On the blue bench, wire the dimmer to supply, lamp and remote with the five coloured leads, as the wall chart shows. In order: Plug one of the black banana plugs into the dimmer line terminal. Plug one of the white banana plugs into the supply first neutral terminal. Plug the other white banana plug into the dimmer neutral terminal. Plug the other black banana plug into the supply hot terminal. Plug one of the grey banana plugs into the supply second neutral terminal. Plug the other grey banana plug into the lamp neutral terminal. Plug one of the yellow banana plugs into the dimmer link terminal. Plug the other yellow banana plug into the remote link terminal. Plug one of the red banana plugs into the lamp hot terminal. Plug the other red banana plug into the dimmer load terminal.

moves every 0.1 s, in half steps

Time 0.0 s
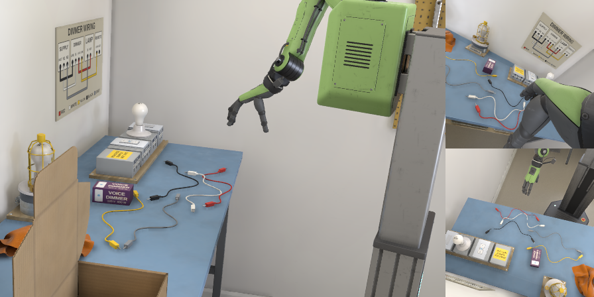C517 R529611678500600500408500540096t515488623i521606624m504606625r487607622e579501697

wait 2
Ri501500500r500489501
Ri502500500m501500500r500458494
Ri502500500m502500500r502437467
Rm502500500r503449447
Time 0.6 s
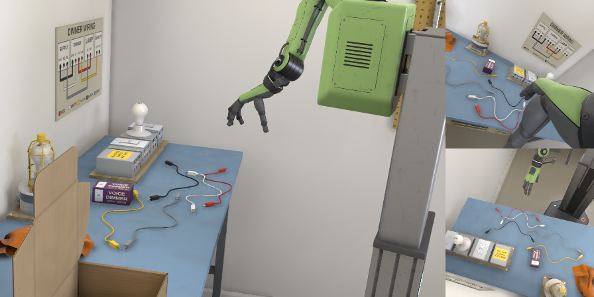C517 R529611678500600500408500540096t515488623i522605624m504606625r487578620e579501697

Rr502477457
Rr501496479
Rr500499493
Rr500500495
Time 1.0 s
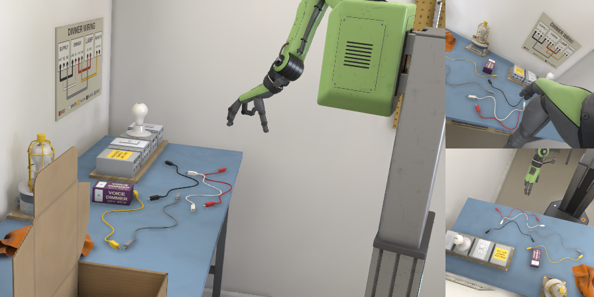C517 R529611678500600500408500540096t515488623i523606624m506606625r490539570e579501697

B502500505
B508500517
B516500533
R492502499 B523501549
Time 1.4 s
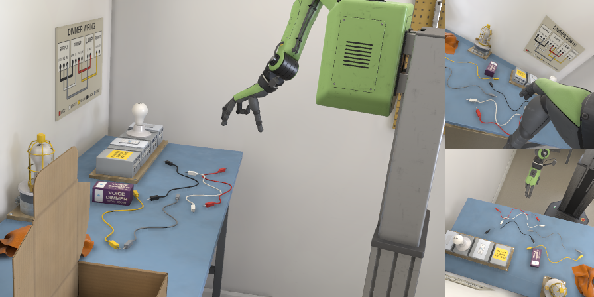C517 R522611676499600500407499536096t515488623i523606624m506606625r490540566e570501698

B529502561
R492502499 B532502567
B532502567
B531502566
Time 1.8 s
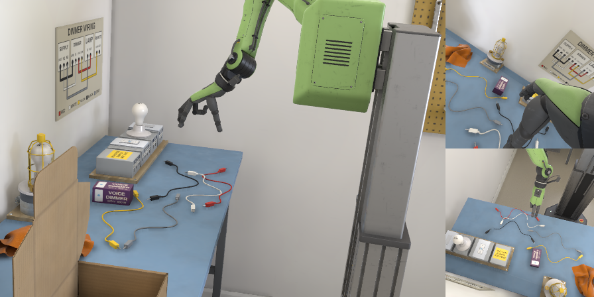C517 R489611664500600500401500517096t515488623i523606624m506606625r490540566e533501694

B529502560
B524501549
B517501534
B509500519
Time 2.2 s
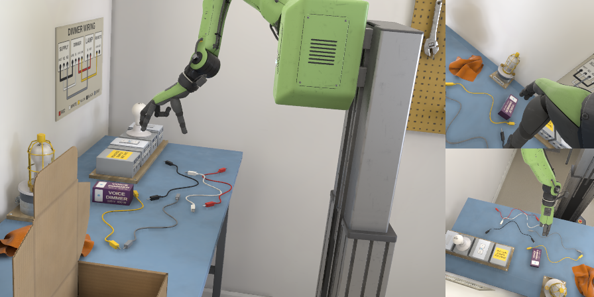C517 R467611651500600500400500502096t515488623i523606624m506606625r490540566e505501686

hold
R510496502
R506498502
hold
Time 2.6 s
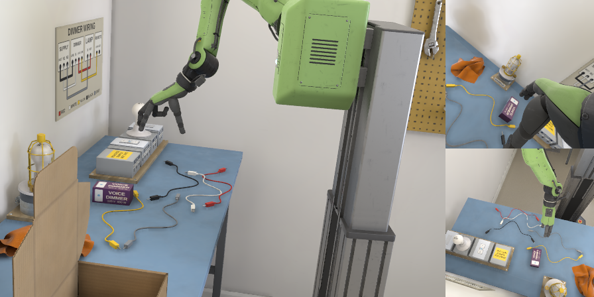C517 R466611649500600500400500500096t515488623i523606624m506606625r490540566e504501686

hold
hold
hold
hold
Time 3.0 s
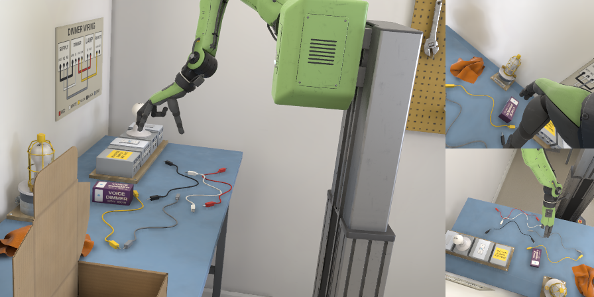C517 R465611649500600500400500500096t515488623i523606624m506606625r490540566e504501686

hold
hold
R498504499
R500512500e500512500
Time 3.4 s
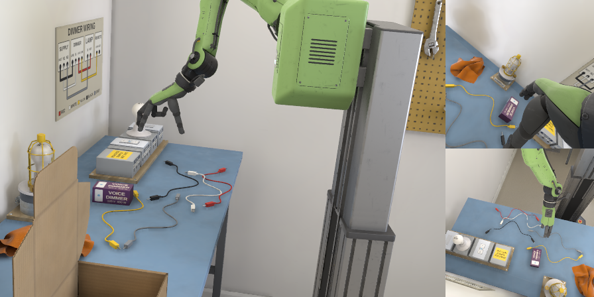C517 R465611649500600500400500500096t515488623i523606624m506606625r490540566e503501686

R501526498e503528503
R501540498e500540500
R500550500e493544495
R498558499e485544489
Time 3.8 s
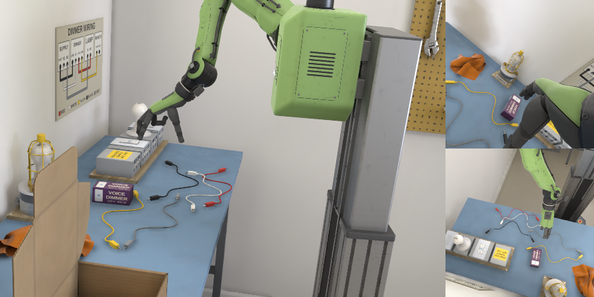C517 R466618649500600500400500500096t515488623i523606624m506606625r490540566e503509686

R499554497e489544491
R501550498e495544496
R501546498e500544500
R500546500e500544500
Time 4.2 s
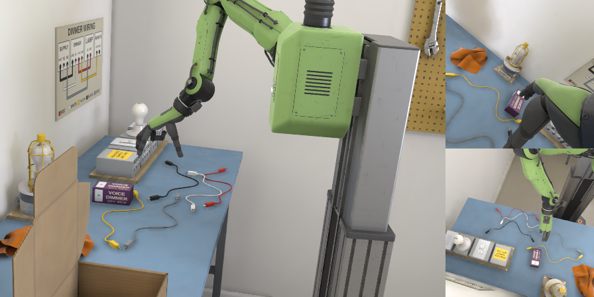C517 R466630649501600500400501501096t515488623i523606624m506606625r490540566e502519685

R501546498e500544500
R499546497e498544499
R499548497e498544499
R500546500e500544500
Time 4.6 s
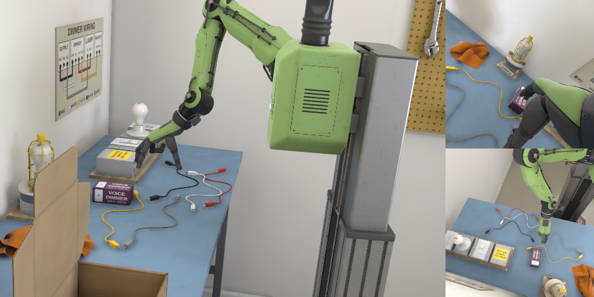C517 R466640649501600500400501501096t515488623i523606624m506606625r490540566e502529685

R501538498e510544508
R501526498e513536510
hold
hold
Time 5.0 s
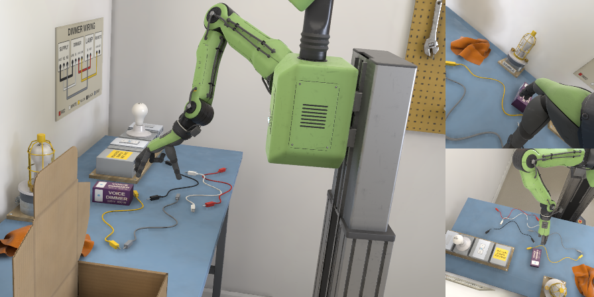C517 R466646649500600500400500500096t515488623i523606624m506606625r490540566e504536686

hold
hold
hold
R500502511498506504500t500507501i500489501m500493500
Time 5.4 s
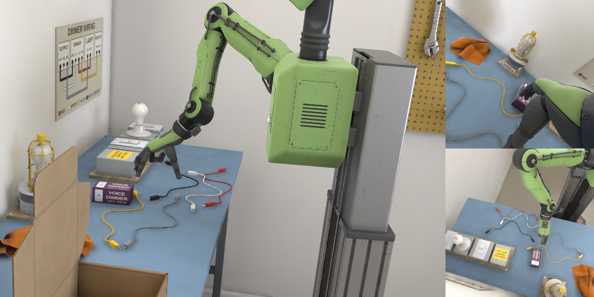C517 R466646649500600500400500500096t515488623i523606624m506606625r490540566e504536686

R501502524498514506500t500512501i500485501m500488500
R503504545494526510500t500512501i501487500m500488500
R503508564491538516500t500513500i501489500m500488500
R506510585490550520500t500512500i500488500m500488500
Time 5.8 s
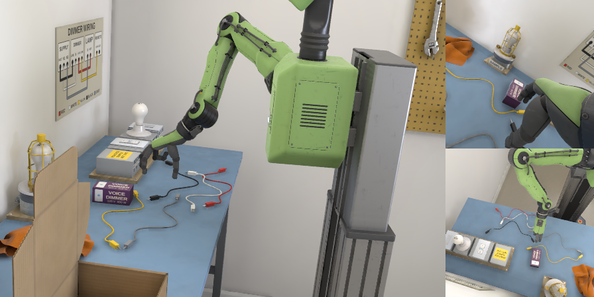C517 R466647656494600497401494515077t515500624i524590625m506594625r490540566e517544696

R507512596490556524500t500513500i500487500m500488500
R508512594490560524500t500512500i500488500m500488500
R509512586491562522500t500511500i500488500m500488500
R507512581493562521500t500510500i500489500m500488500
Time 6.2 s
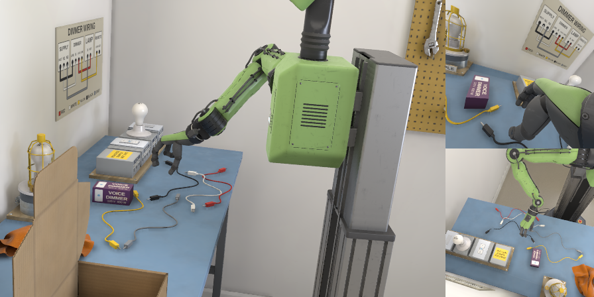C517 R467650678473596497423480560043t515517624i524573625m506577625r490540566e546568705

R505512582499564519500t500509500i500495500m500488500
R502512577499564513500t500509500i500496500m500495500
R501510574498566510500t500503500m500496500
R497506575500566504500t500503500
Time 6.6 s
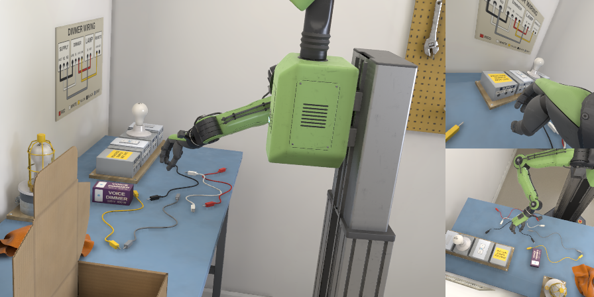C517 R468653696464593510462476589025t515527624i524566625m506567625r490540566e561597697

R495504578501566498500t501507498i499496499m500494498r500500499
R497506579498566495500t500502500i500499500m500499500
R500506582495566491500i500501500
R498506586495566487500
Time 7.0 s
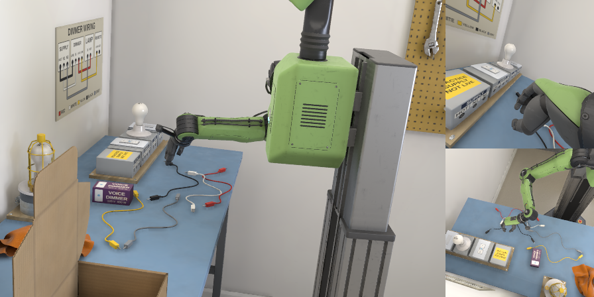C517 R468655713477595523509479597020t515529624i524564625m506564625r490540566e551615687

R500504589491562485500i500501500r500500501
R498506592488560486500
R502506594485556489500
R504504588485546494500
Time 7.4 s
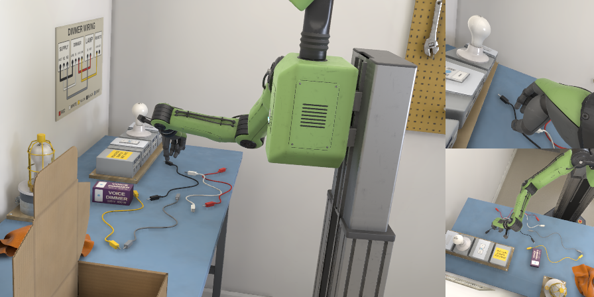C517 R468658731496598518549486586022t515528624i524565625m506565625r490540566e530616683

R505502580488534497500
R507502561491522501500
R507500544497510503500
R506498526501504503500
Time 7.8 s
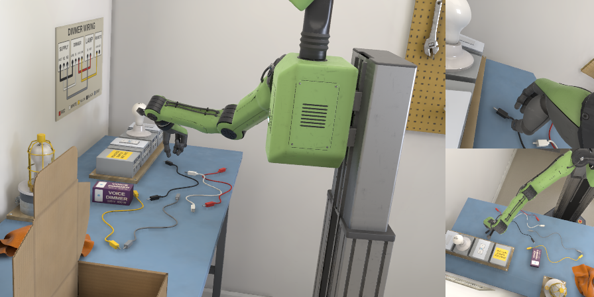C517 R469659743500599510563492577022t515528624i524565625m506565625r490540566e519610683

hold
hold
hold
hold
hold
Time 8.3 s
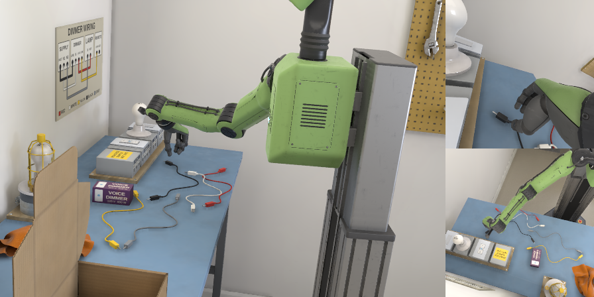C517 R469659745499599511564492577022t515528624i524565625m506565625r490540566e519610683

R494506508498500504500
R488516519496500505500
R487530521495498507500
R489538517497498507500
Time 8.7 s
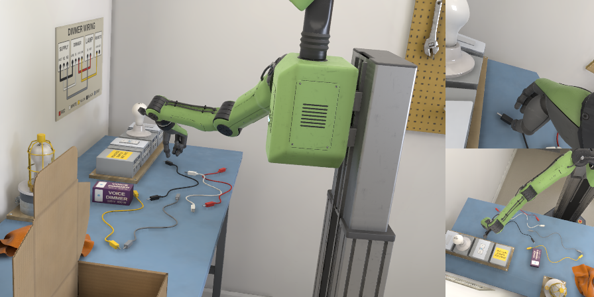C517 R468662748496600508564496577022t515528624i524565625m506565625r490540566e516608683

R494530510500498506500
R497516503
R500506500499500502500
R500502500
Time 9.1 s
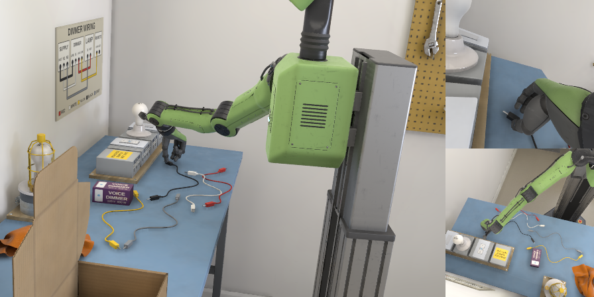C517 R467667749492599508563499578022t515528624i524565625m506565625r490540566e514608682

hold
hold
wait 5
R500500500
R500504500
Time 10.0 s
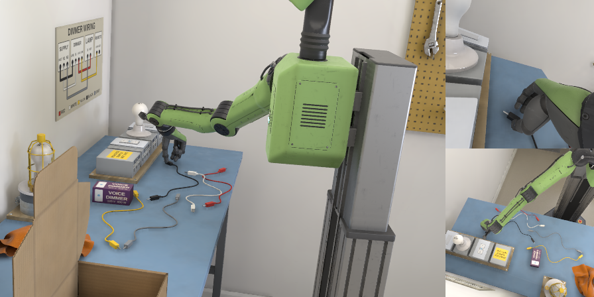C517 R466667749492599507563499578022t515528624i524565625m506565625r490540566e514608682

R500508500
R501510498
R500508500
R500508500
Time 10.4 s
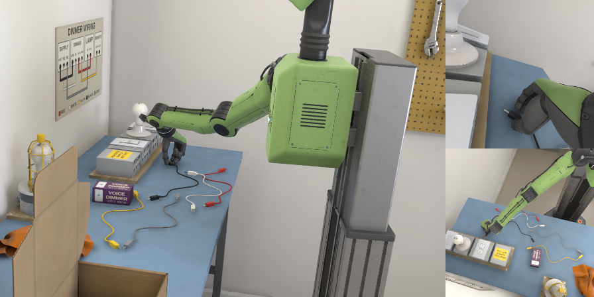C517 R467669749492599507563500578022t515528624i524565625m506565625r490540566e514608681

R500508500499500502500
R500510500
R500510500
R500500500
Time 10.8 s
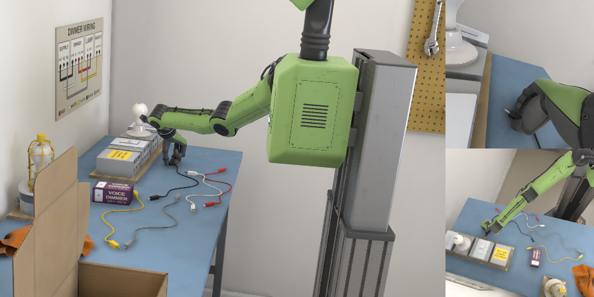C517 R467670750491599507563500578021t515528624i524565625m506564625r490540566e513608681

R498500499
Rm501501501
hold
Rm501502501
hold
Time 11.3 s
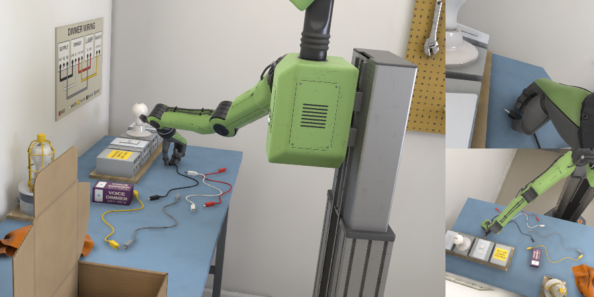C517 R467670749491599507563500578022t515528624i524565625m507565625r490540566e513608681

hold
R497500501500498500500m500502500
R495500502500496500500t500504500i500497500m500497500
Rt500505500i500495500m500495500
R497500501t500505500
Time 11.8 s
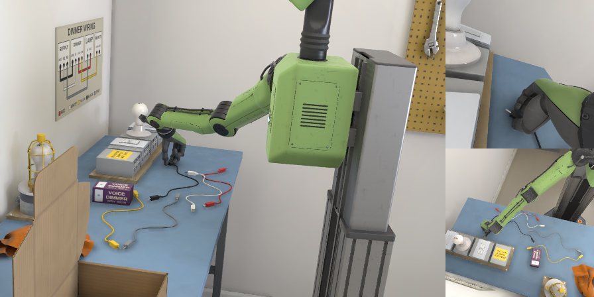C517 R466670750491599507562500579017t515531625i524563625m507563625r490540566e513608681

Rt500505500i500495500m499495500
Rt500505500i500495500m499495500
Rt500505500i500495500m500495500
Rt500502500i500499500m500499500
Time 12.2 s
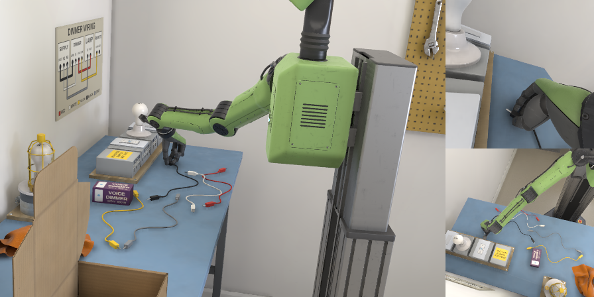C517 R466669750491599507562500579009t515534625i524559626m506558626r490540566e513608681

Rt501511496i499495498m500496498r500500498
Rt502521491i498490496m499492495r500500497
Rt503528487i497486494m499488493
Rr500500497
